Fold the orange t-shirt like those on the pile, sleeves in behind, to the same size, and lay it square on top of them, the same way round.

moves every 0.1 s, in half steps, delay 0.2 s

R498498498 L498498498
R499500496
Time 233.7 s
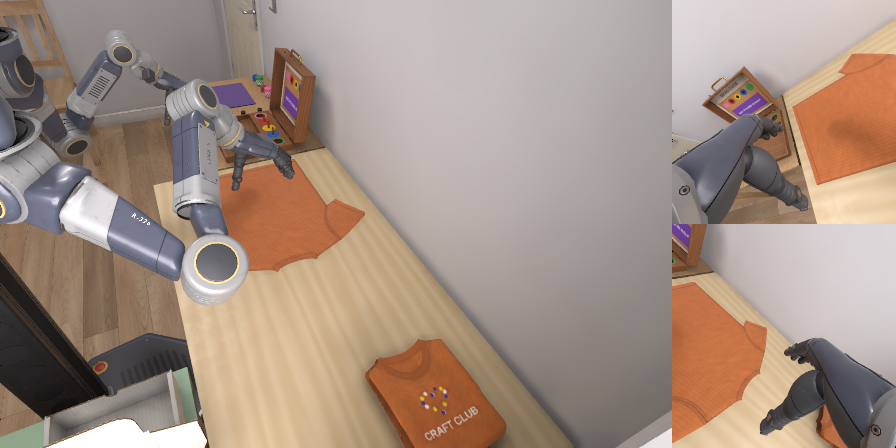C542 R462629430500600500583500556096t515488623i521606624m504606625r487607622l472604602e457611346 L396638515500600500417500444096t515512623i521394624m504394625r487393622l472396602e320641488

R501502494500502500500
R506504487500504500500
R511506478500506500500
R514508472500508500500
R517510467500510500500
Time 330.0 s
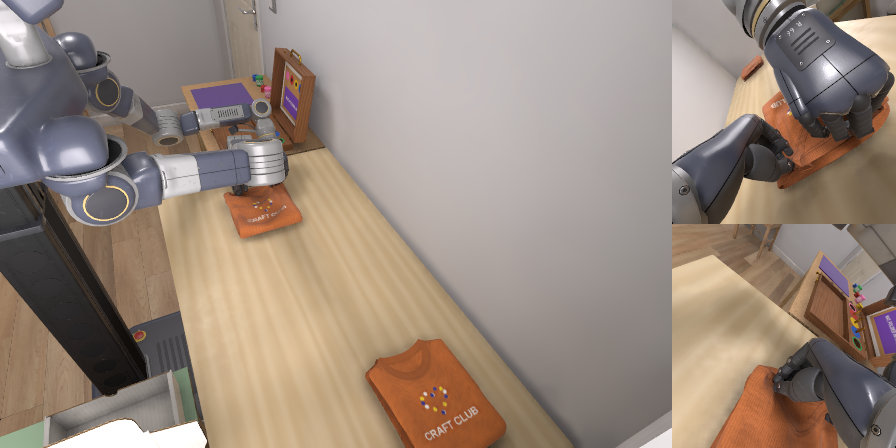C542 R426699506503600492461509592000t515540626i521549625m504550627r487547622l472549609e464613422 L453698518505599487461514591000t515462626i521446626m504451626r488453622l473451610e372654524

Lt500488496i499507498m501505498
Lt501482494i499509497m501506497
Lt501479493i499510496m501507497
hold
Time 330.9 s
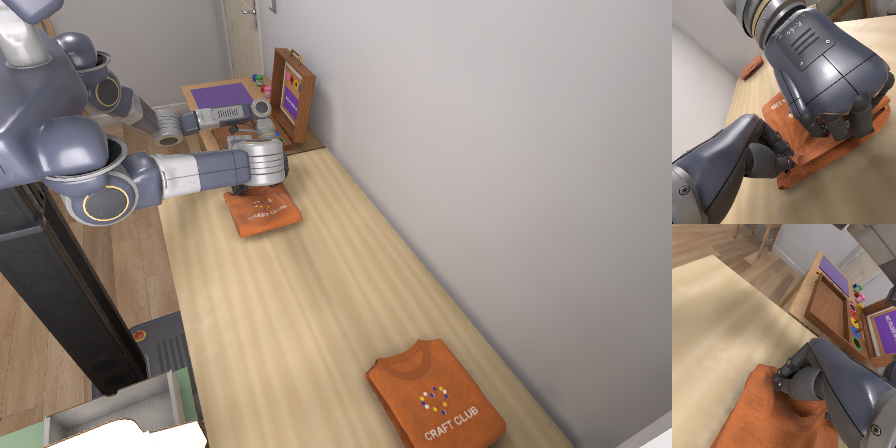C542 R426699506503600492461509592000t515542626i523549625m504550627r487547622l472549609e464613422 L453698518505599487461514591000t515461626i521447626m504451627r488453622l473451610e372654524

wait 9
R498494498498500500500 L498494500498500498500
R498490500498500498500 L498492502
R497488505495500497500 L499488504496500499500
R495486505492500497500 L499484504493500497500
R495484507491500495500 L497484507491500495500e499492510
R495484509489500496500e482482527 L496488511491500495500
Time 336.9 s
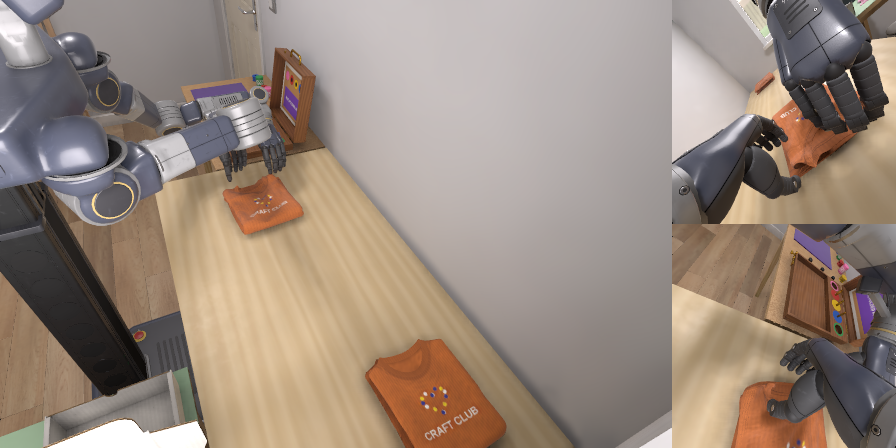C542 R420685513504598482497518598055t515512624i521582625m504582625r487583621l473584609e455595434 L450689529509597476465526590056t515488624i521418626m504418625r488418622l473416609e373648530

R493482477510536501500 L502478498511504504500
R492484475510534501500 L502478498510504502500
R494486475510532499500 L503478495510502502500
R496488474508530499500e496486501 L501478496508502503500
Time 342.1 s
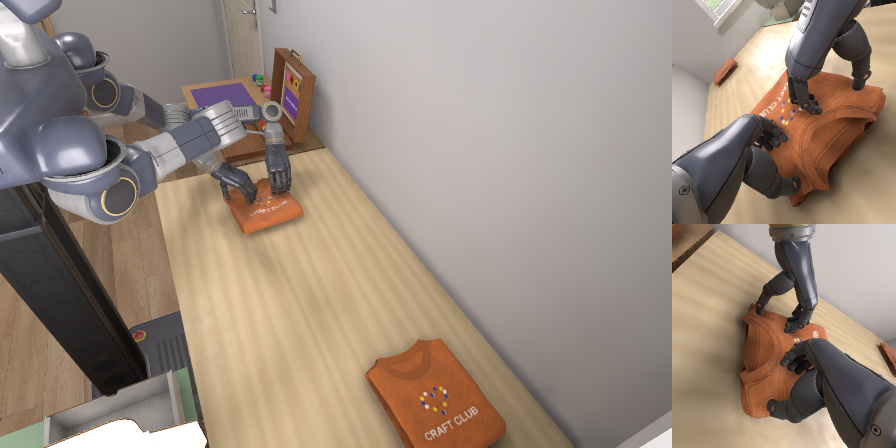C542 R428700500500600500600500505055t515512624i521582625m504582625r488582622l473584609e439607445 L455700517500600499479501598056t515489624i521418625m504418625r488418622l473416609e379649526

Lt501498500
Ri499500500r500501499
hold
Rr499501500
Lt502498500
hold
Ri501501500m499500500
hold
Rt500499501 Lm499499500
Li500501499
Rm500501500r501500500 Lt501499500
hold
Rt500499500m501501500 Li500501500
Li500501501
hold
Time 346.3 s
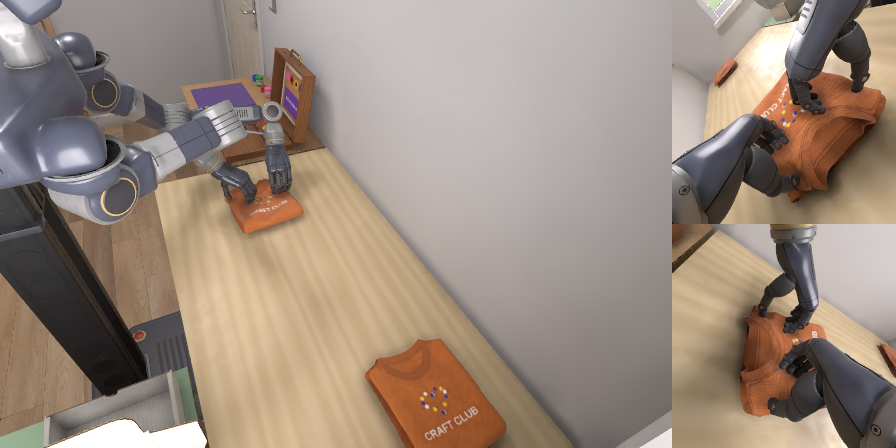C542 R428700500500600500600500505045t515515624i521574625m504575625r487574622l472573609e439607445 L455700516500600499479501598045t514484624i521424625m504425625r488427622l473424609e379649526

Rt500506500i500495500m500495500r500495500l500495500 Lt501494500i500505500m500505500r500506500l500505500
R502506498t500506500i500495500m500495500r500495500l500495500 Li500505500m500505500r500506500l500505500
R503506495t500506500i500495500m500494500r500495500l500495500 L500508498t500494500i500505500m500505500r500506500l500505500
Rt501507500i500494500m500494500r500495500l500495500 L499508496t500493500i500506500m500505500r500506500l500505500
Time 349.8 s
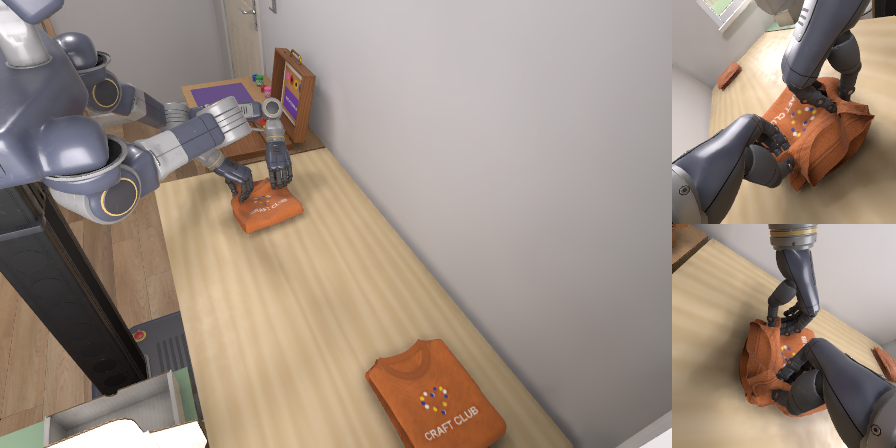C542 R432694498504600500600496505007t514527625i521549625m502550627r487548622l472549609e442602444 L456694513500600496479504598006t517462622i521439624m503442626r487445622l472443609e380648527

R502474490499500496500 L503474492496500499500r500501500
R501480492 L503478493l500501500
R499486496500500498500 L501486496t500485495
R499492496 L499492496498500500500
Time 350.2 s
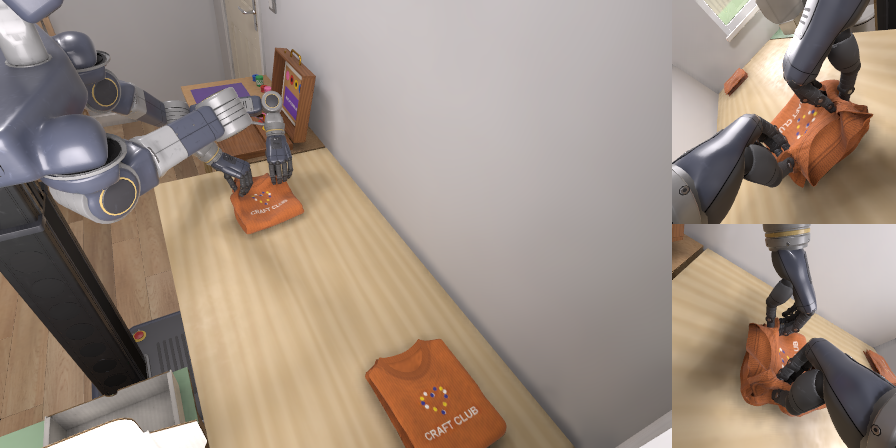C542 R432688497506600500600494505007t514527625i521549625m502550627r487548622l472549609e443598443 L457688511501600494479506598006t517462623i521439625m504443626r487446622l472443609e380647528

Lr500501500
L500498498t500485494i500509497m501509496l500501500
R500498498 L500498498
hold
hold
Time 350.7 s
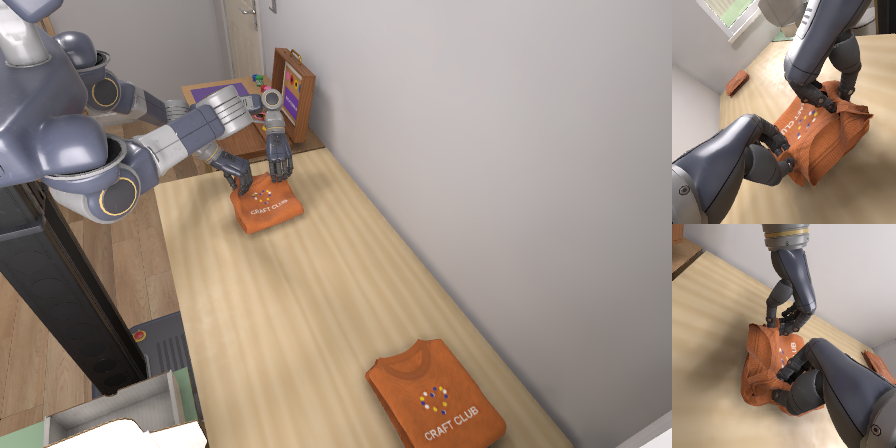C542 R433687497507600500600493505007t514527625i521549625m502550627r487548622l472549609e443598443 L457687511501600493479507598006t517462623i521439625m504442626r487447622l472445609e381647528

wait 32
R499496496 L499496496
R499492494 L501492496500498500500
R501486492502500498500 L503488493498498498500
R503482492 L505482491498498498500
R504476489499502496500 L504478487498498498500
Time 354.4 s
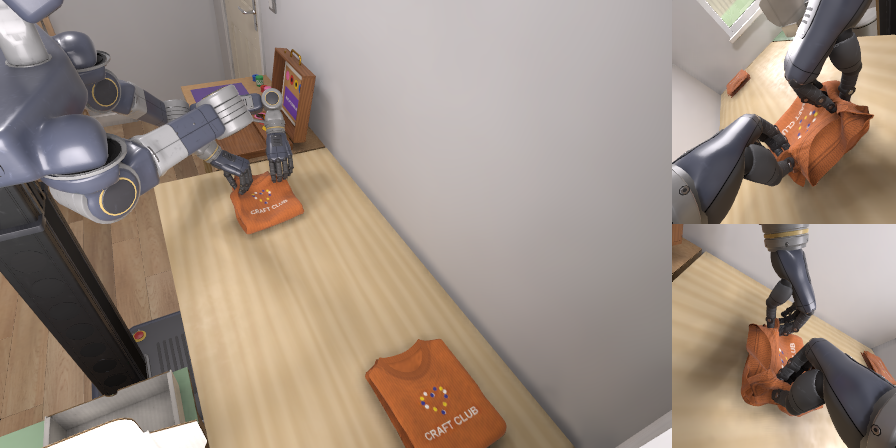C542 R433686496507600501600493505007t514527625i521549625m502550627r487548622l472549609e444597443 L457686511501600492478508597006t517461623i521439625m504442626r487447622l472445609e381647528

R504472485499502496500 L508474485496496499500
R505468481499502496500e505472493 L510472482494496499500t500485494
R509464478501502494500 L511468478494496499500
R510460474501502494500 L513464476493496497500
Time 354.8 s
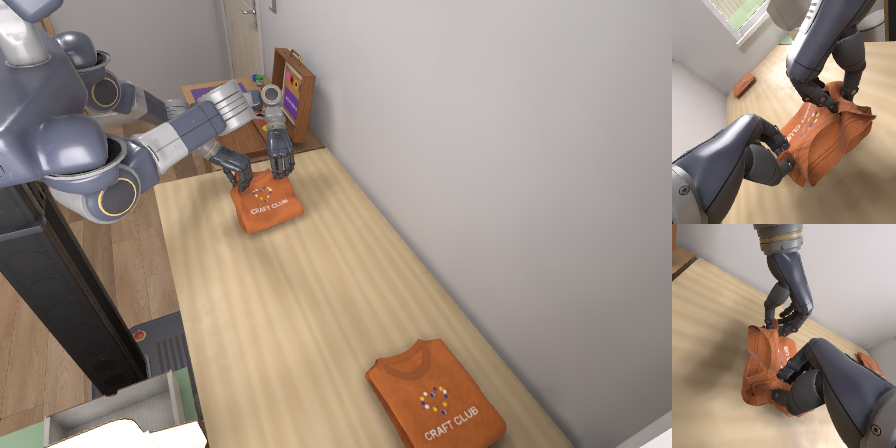C542 R434680493510599500599490504007t514528625i521549625m502550627r487548622l472549609e445592441 L459681508502599489476512596006t517461623i521439625m504442626r487447622l472445609e382646528

R512458472499502494500 L514462474493496497500e510490502
R514456470499502494500 L518460469492494497500e512490502
R515456465499502494500 L519458465492494497500
R518454461499502494500 L522456460492494497500
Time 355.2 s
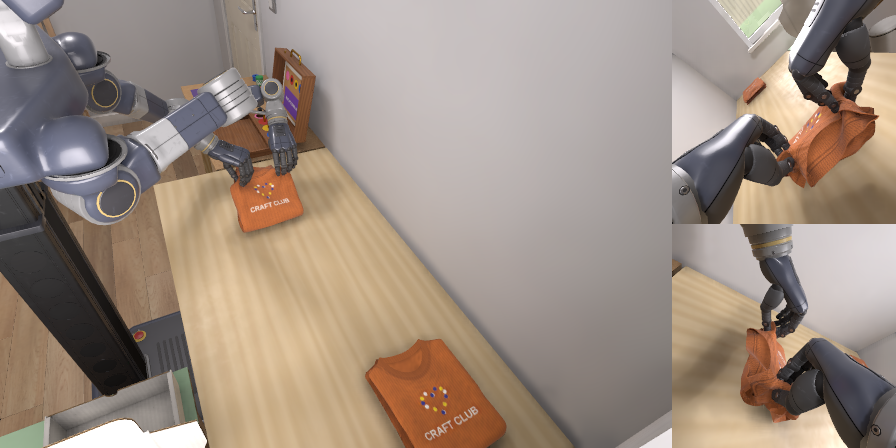C542 R438671488515599501599485503007t514528625i521549625m502551627r487548622l472549609e448585438 L463673502505598483473517595006t517461623i521439625m504442626r487447622l472445609e383645528

R520450457501504492500e518460471 L524456456492492497500
R523446450501504492500e513454468 L527452450492492497500
R525444448499504492500e518454461 L528448445492492497500
R528446443499504492500 L530450441491494495500
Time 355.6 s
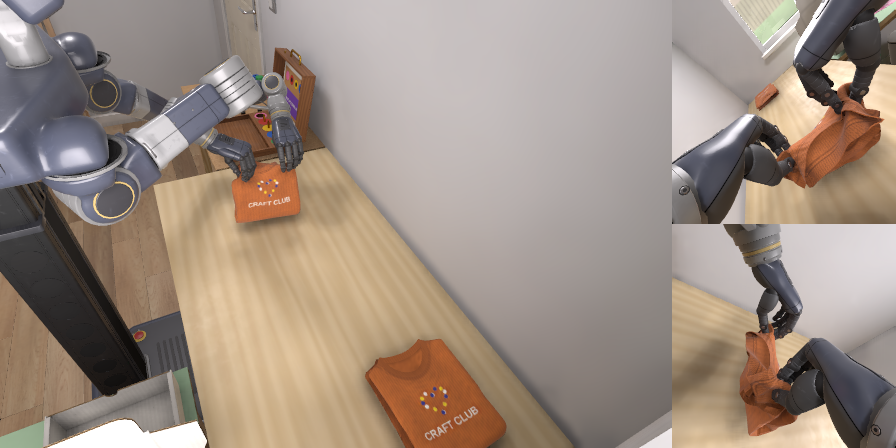C542 R443660479520598501598480501007t514528625i521549625m502551627r487548622l472549609e452576431 L468663492507597477468524592006t517461623i521439625m504442626r487447622l472445609e388644527

R529452439499504490500e533476451 L533454438491492495500
R531460435499504490500e537494450 L535464434490492498500
R533470435499504492500e539504448 L534472432492492497500
R533480436499504492500e535500448 L535480434493492495500
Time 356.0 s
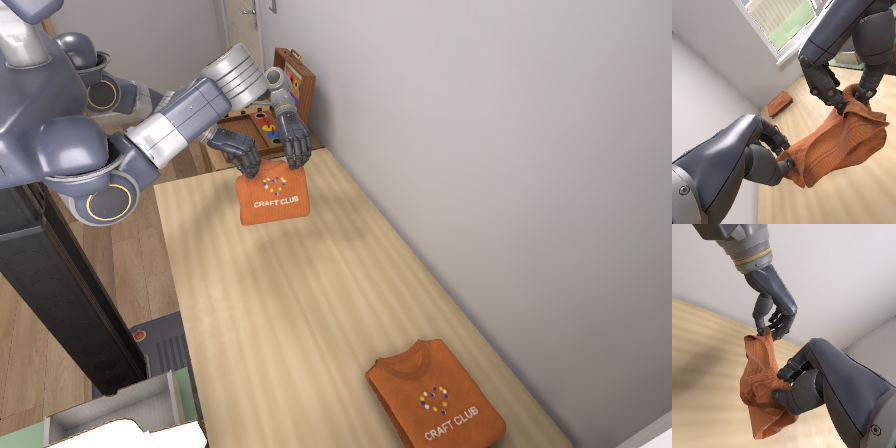C542 R450649466527596499596473498007t514528625i521549625m502551627r487548622l472549609e459570421 L476653479511595471464531588006t516461623i521439625m504442627r487447622l472445609e394642524

R531486437499504494500e531500447 L533486435493492495500
R529490435499502494500 L531492437493492497500
R531492435501502494500e526500442 L533492436495494497500
R531492437499504494500e527506439 L533492436495494497500
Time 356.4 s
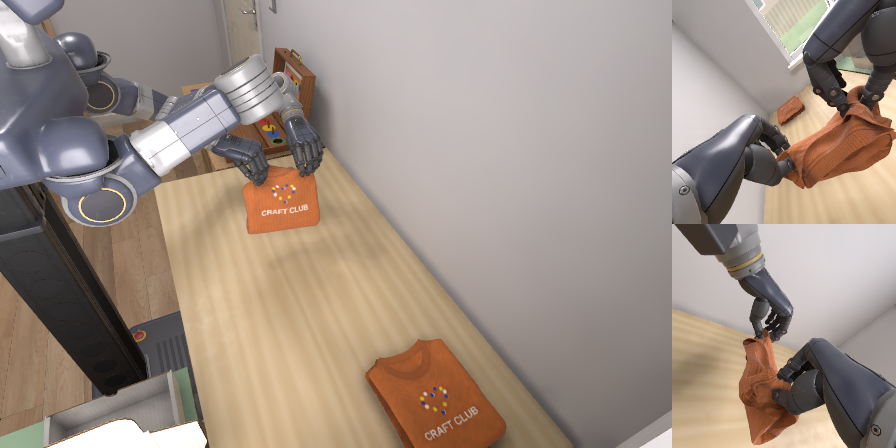C542 R458646452531595498595469496007t514528625i521549625m502551627r487548622l472549609e466570409 L484650464515593467460537584006t516461623i521439625m504442627r487447622l472445609e400642519

R529494439499504496500e523504438 L531494439495492497500
R528496441499502496500e519502437 L528496443
R526496444499502494500e515502439 L526496446497494496500
R525496448e513510437 L527496448495492497500
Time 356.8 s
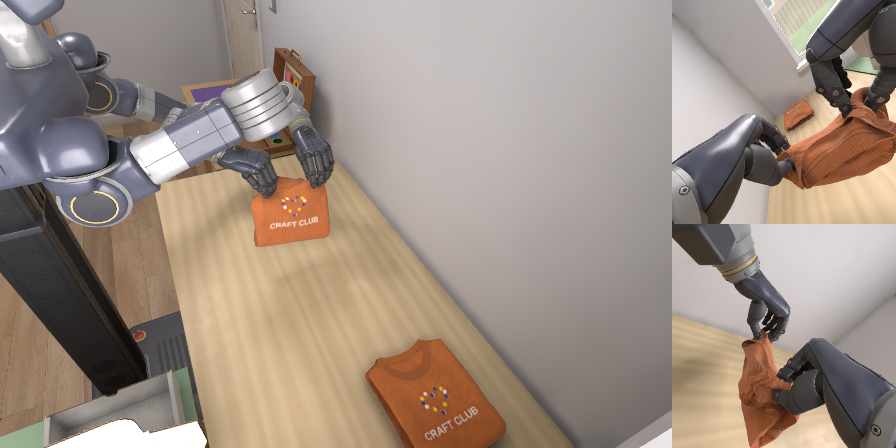C542 R465645438535594498594465494007t514528625i521549625m502551627r487548622l472549609e471571395 L492649451518592465457540581006t516461623i521439625m504442627r487447622l472445609e406641514

R523496452499502496500e509506440 L523496452
R520498457499502496500e508508444 L520498459498496498500
R517498461499502496500e508518446 L519500463498496498500
R513498468e505518451 L514498470498496498500
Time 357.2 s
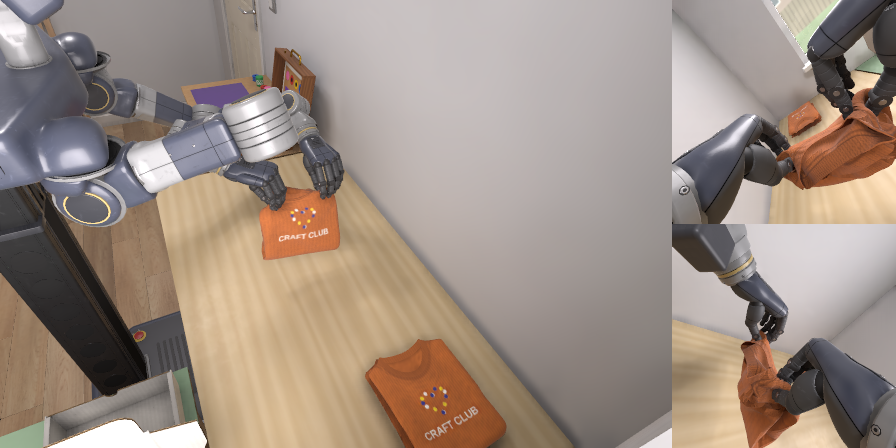C542 R471644427537593497592463493007t514528625i521549625m502551627r487548622l472549609e473572381 L498648440520591463455542579006t516461623i521439625m504442627r487447622l472445609e411640508

R510498474e500514460 L511498476498496498500
R506498483500500498500e502514471 L508498485
R503498492e502514484 L503498492
R499500496e501510492 L500498498
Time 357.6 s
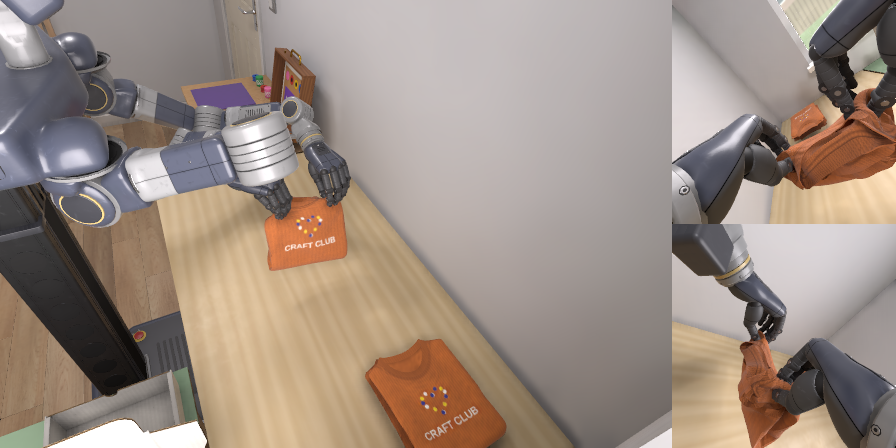C542 R474644421539592497592461492007t514528625i521549625m502551627r487548622l472549609e474576372 L501648434522590463453543577006t516461623i521439625m504442627r487446622l472445609e414639505

hold
hold
hold
hold
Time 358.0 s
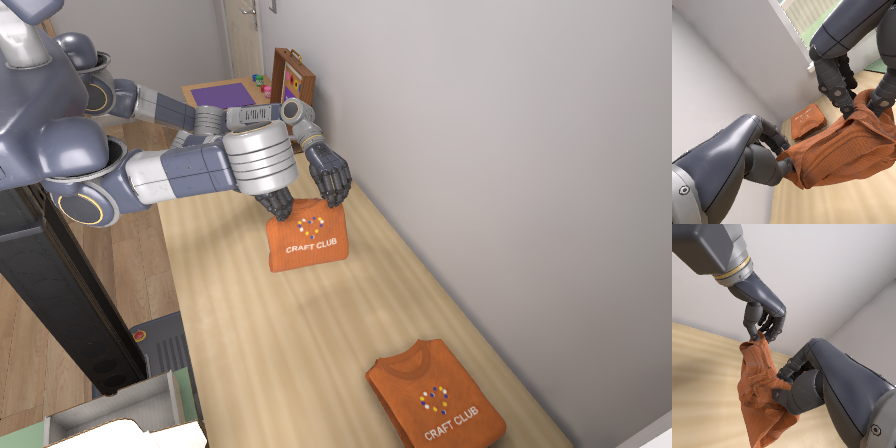C542 R475644421539592497592461492007t514528625i521549625m502551627r487548622l472549609e474577371 L501648434522590463453543577006t516461623i521439625m504442627r487446622l472445609e414639505

hold
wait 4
R496498503 L498498502 B500500499
R497498505 L497498505500498498500 B500500498
R497498505 L497498507 B500500497
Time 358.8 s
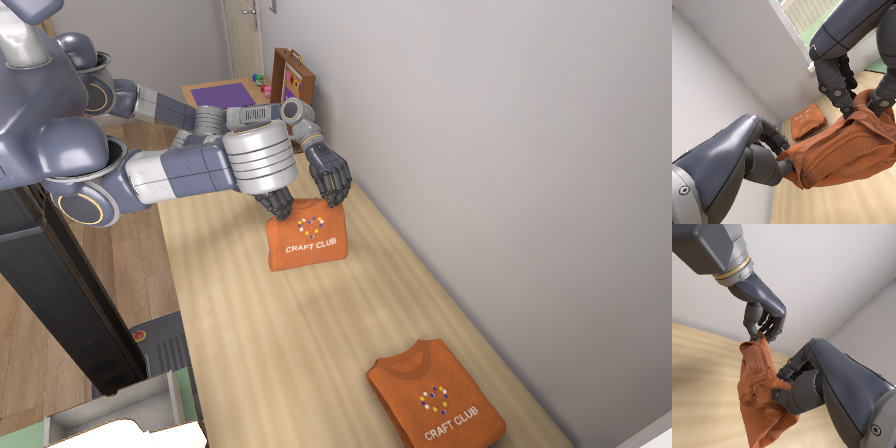C542 R474644421539592497592461492007t514528625i521549625m502551627r487548622l472549609e474577371 L501648434522590463453543577006t516461623i521439625m504442627r487446622l472445609e414639505

R497498505 L495500507500498500500 B501500496
R495498507500498500500 L495500509 B501500495
R495498509 L496498511500498500500t501485494 B501500494
R496498511500496500500 L496498513500496500500 B501500494
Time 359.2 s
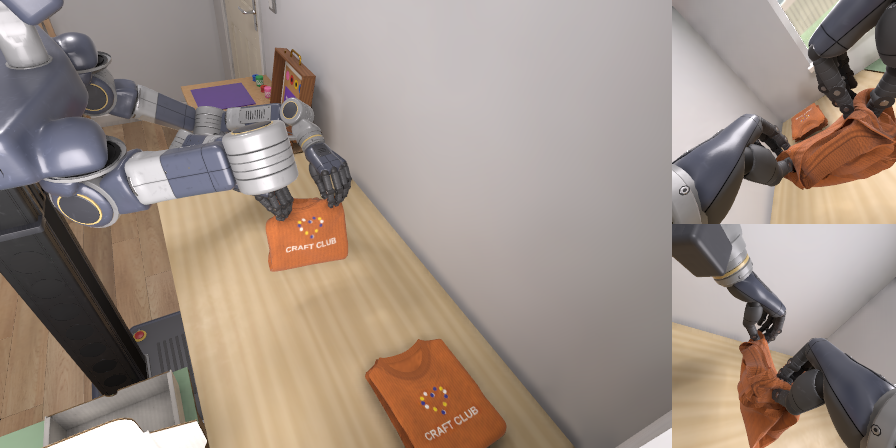C542 R475644421539592497592461492007t514528625i521549625m502551627r487548622l472549609e474577371 L501648434522590463453543577006t516461623i521439625m504442627r487446622l472445609e414640505

R494498511 L494498513500496500500 B501500493
R494498511500496498500 L494498515500496500500 B501500491
R494498513 L492498517500496500500 B501500490
R494500515500496500500 L493500519500496498500 B501500490
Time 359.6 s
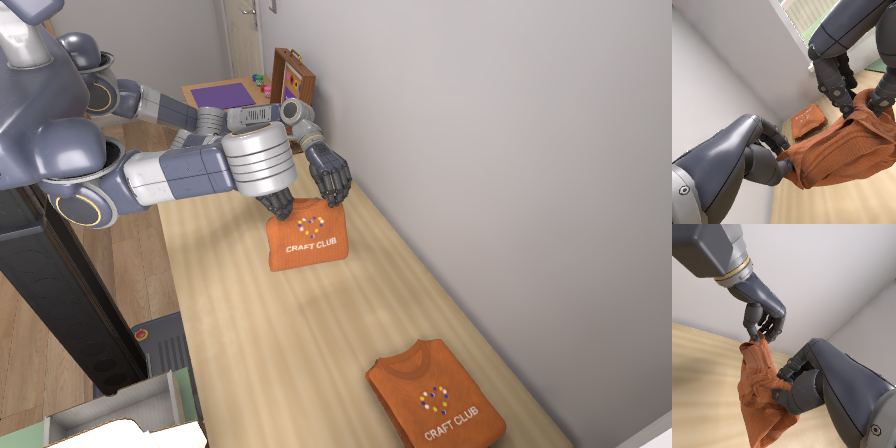C542 R475644421539592497592461492007t514528625i521549625m502551627r487548622l472549609e474577370 L501648434522590463453543577006t516461623i521439625m504442627r487446622l472445609e415641506

R494500515500496500500 L493500521500496500500e490502516 B501500489
R494498517500496500500 L493498521500494500500e490500516 B501500488
R495498519500494500500 L493496523500494500500 B501500488
R493498519500494500500 L491498524500494500500 B502500487
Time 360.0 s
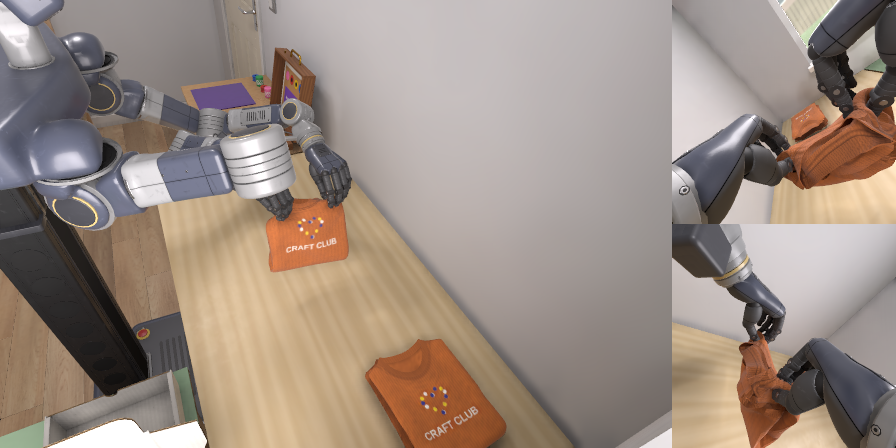C542 R474644421539592497592461492007t514528625i521549625m502551627r487548622l472549609e473578369 L501648434522590463453543577006t516461623i521439625m504442627r487446622l472445609e416642508

R493498519500494500500 L492498525500494500500 B502500486
R493498521500494500500e500496516 L492500527500494500500 B502500485
R493498521500494500500e500496516 L490500528500494500500 B502500484
R491498524500494500500e501500518 L488498528500494500500 B502500483
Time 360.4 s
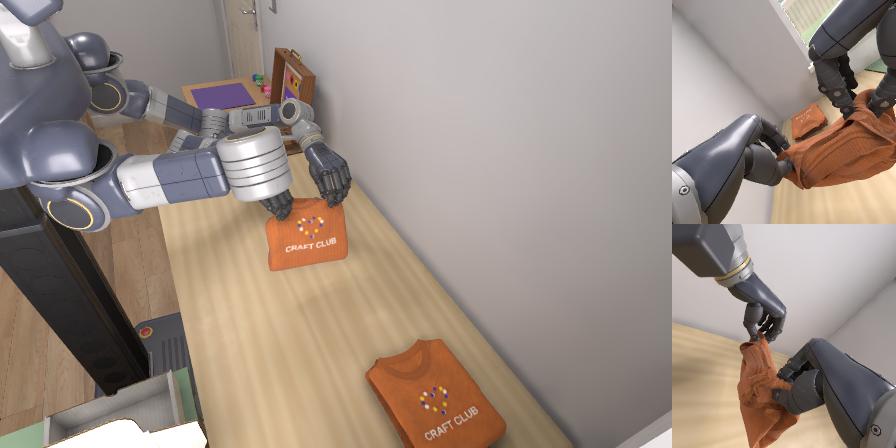C542 R475644421539592497592461492007t514528625i521549625m502551627r487548622l472549609e472578368 L501648434522590463453543577006t516461623i521439625m504442627r487446622l472445609e417643508

R491498524500494500500e503502518 L491498532500494500500 B502500483
R494498525500492500500e501502518 L491500532500492498500 B502500482
R494500525500492500500e501502518 L491500532500492498500 B502500482
R492500525500492500500e501504520 L489498534500492500500 B502500481
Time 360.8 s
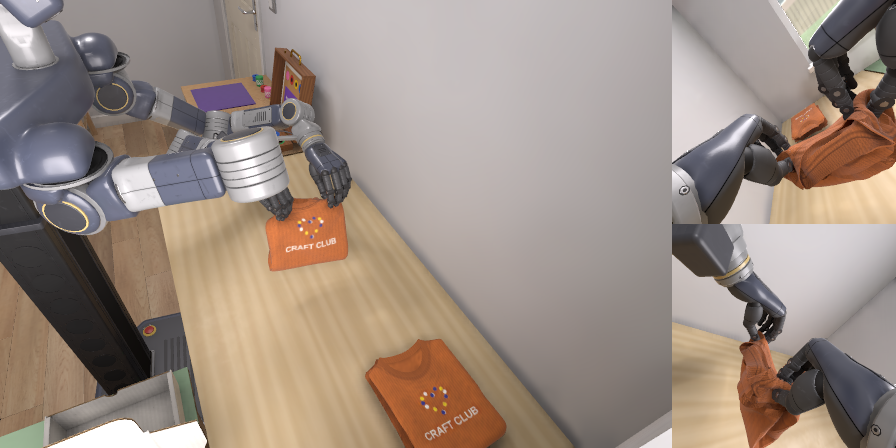C542 R474644421539592496592461492007t514528625i521549625m502551627r487548622l472549609e471578367 L501648434522590462453544577006t516461623i521439625m504442627r487446622l472445609e418646509

R492498527500492500500e501502520 L489498536500492500500 B502500480
R492498529500492500500e501500520 L489500536500492500500 B502500480
R492498527500492500500 L489498536500492500500 B502500479
R490498530500492500500 L487498538500492500500 B503500479
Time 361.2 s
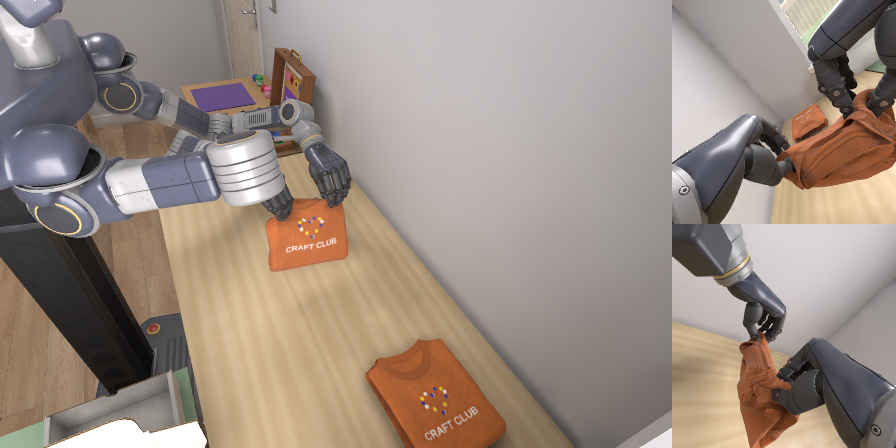C542 R475644421539592496592461492007t514528625i521549625m502551627r487548622l472549609e469578366 L501648434523590462453544577006t516461623i521439625m504442627r487446622l472445609e420648510

R490498530502492500500 L487500538500492500500 B503500478
R493498531502490500500 L489500538500490500500 B502500478
R493498531500490498500 L489498538500490500500e477504520 B502500477
R488498530500492498500 L486498541502490500500e477504520 B503500477
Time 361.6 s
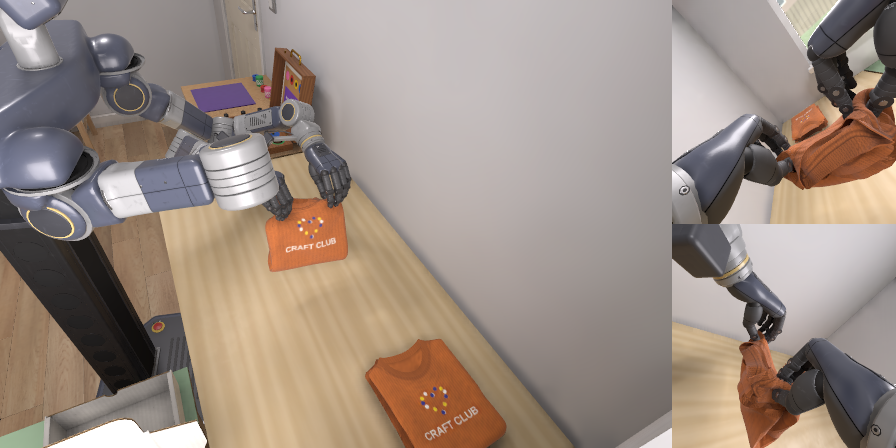C542 R475644421538592497592461492007t514528625i521549625m502551627r487548622l472549609e467579363 L501648434522590462454544577006t516461623i521439625m504442627r487446622l472445609e422651509

R491498532500492500500 L486498542502492500500 B503500477
R493500533500490500500e501498522 L488498542500492500500 B503500477
R491500532500490500500e501496522 L488498540500490500500 B503500476
R491498532500490500500e501500522 L488498540500490500500 B503500476
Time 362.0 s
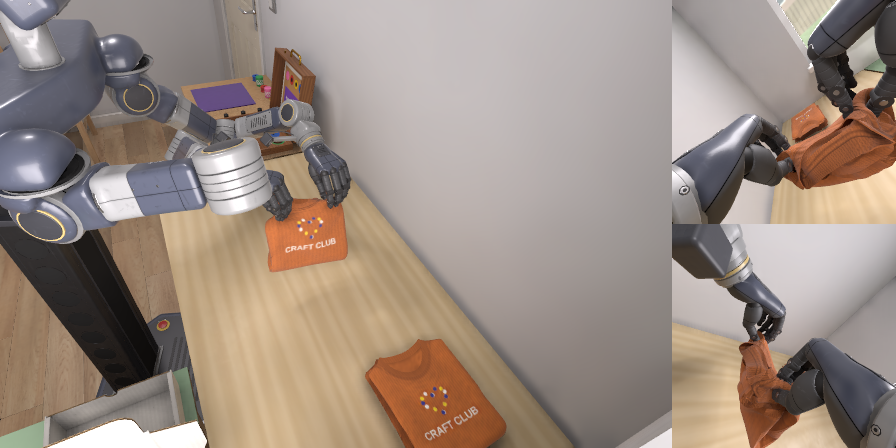C542 R475644421539592496592461492007t514528625i521549625m502551627r487548622l472549609e465580362 L501648434522590463454544577006t516461623i521439625m504442627r487446622l472445609e423653510

R491498534500490500500e503502520 L488500542500490500500 B502500476
R491498534500490500500e503504520 L486500544500490500500 B502500476
R489498532500490500500e501502522 L486498542500490500500 B503500475
R491498532500490500500e501500522 L488498542500490500500 B503500475
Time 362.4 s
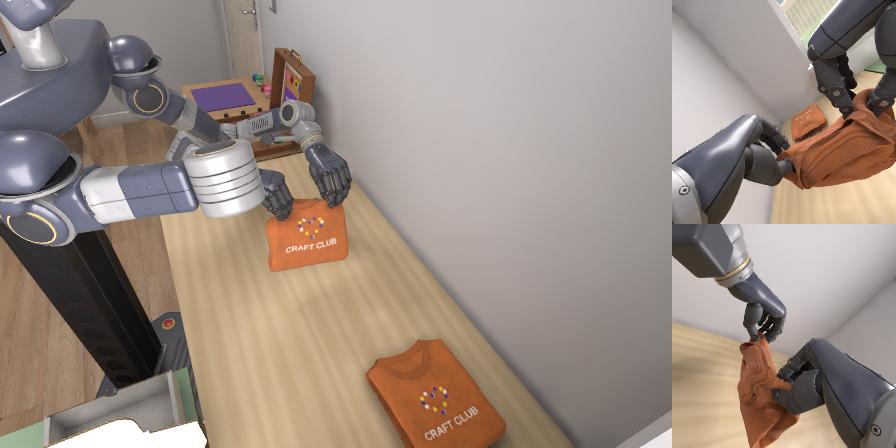C542 R474644421539592496592461492007t514528625i521549625m502551627r487548622l472549609e462580360 L501648434522590462453544577006t516461623i521439625m504442627r487446622l472445609e424656508

R493500533500490500500e503502520 L488500542500490500500 B503500476
R491500534502490500500e503506520 L488500542500490500500 B503500476
R489498534502492500500e503502522 L486498542500490500500 B503500475
R491498534500490500500 L486498542502490500500 B503500475
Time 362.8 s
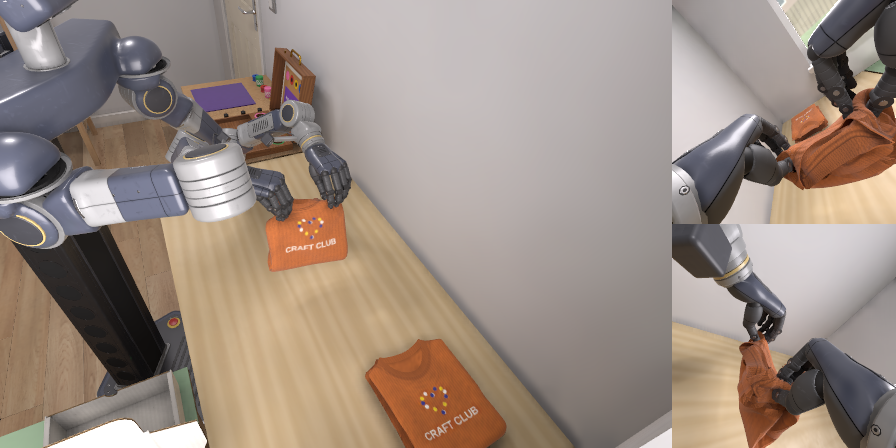C542 R475644421539592496592461492007t514528625i521549625m502551627r487548622l472549609e459580358 L501648433523590462454544577006t516461623i521439625m504442627r487446622l472445609e426659506

R491498532500490500500 L486498542502490500500 B503500476
R491498532500490500500 L488498542500490500500 B503500476
R491498532500490500500 L488500542500490500500 B502500476
R491498532500490500500 L488500540500492502500 B502500476
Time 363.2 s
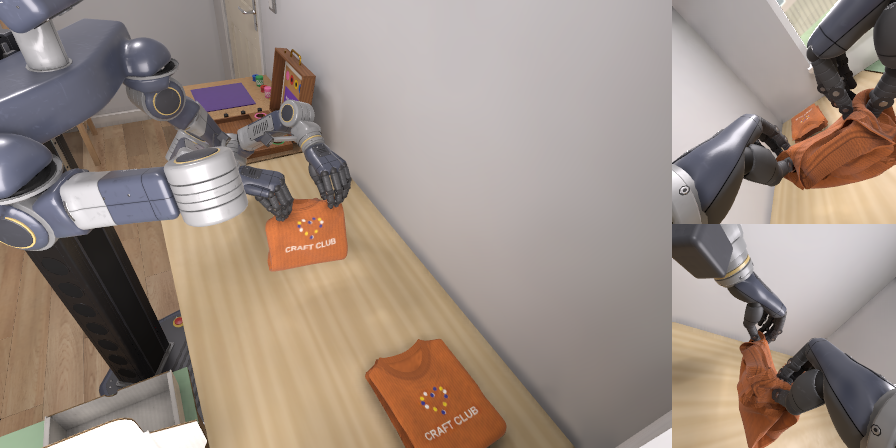C542 R474644420538592496592461492007t514528625i521549625m502551627r487548622l472549609e457581357 L501648433523590462454544577006t516461623i521439625m504442627r487446622l472445609e426662502

R489498532500492498500e502498526 L488498540500492500500 B503500476
R491498532500492498500e502500526 L488498540502490500500 B503500476
R493500531502490500500e502502516 L488498540502490500500 B503500477
R490500530502490500500e502500516 L488498540500490500500 B503500477
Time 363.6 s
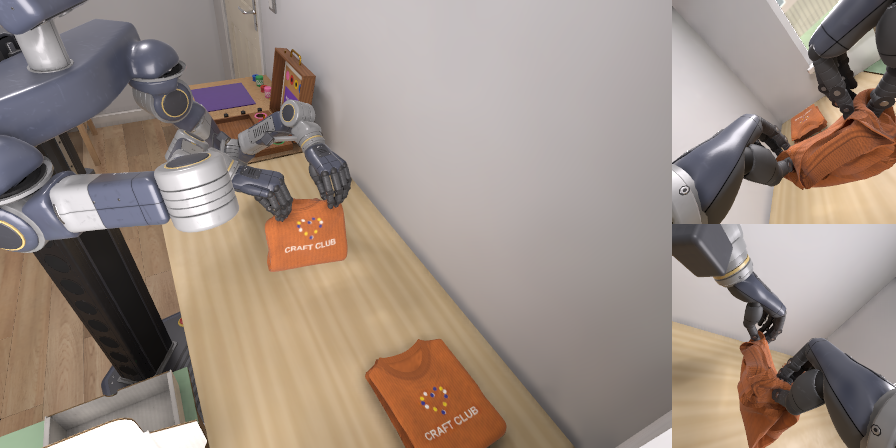C542 R474644420539592496592461491007t514528625i521549625m502551627r487548622l472549609e454581356 L501648433522590462454544577006t516461623i521439625m504442627r487446622l472445609e428664498

R490498530500492500500 L487498538500492500500 B502500478
R492498529500492500500 L487500538500492500500e477506505 B502500478
R490498530500490500500 L487498538500490500500 B502500479
R490498528500492500500 L489498536500492500500 B503500479
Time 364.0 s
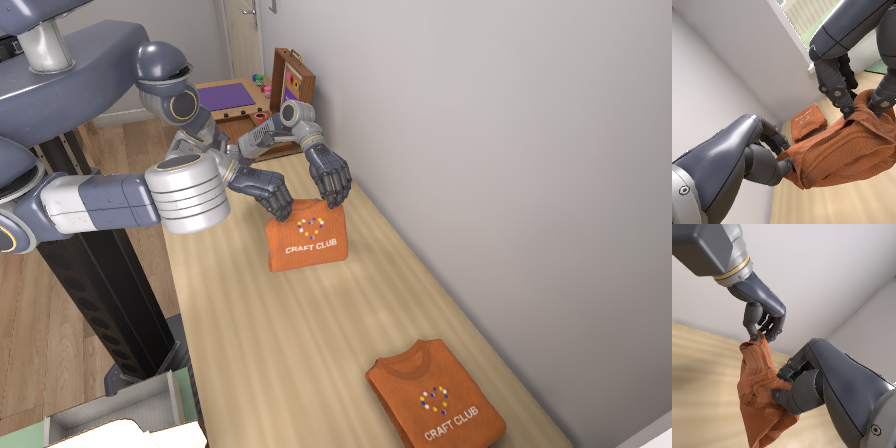C542 R474644420539592496592461491007t514528625i521549625m502551627r487548622l472549609e451582354 L501648433522590462454544577006t516461623i521439625m504442627r487446622l472445609e428666494

R492498527500492500500 L489498534500492500500 B503500479
R494498525500492500500 L489500532502492500500 B502500480
R492498525500492500500e501494518 L491500532502492500500 B502500481
R490498526500492500500 L489498532500492500500 B502500481
